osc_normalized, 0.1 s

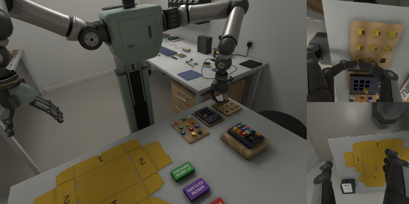R 420 -525 263, 0 0 -100, 0 100 0, 126, tips 0 -75 145, 23 74 147, 0 74 147, -23 74 147. L 446 283 27, 1 -1 -100, 100 1 1, 4, tips 0 12 129, 23 -101 130, 0 -10 131, -23 -100 131. Base. Camera 998 -339 603, -76 33 -56, 46 88 -10

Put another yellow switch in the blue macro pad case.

[0.000, 0.000, 0.000, 0.000, 0.000, 0.000, -1.00, 0.000, 0.000, 0.000, 0.000, 0.000, 0.000, 0.000, 0.000, 0.000, 0.000, 0.000, 0.000, 0.000, -0.003, -0.021, 0.000, 0.001, 0.007, 0.94, 0.000, 0.000, 0.000, 0.000, 0.000, 0.000, 0.000, 0.000, 0.000, 0.000, 0.000, 0.000, 0.000, 0.000, 0.000]
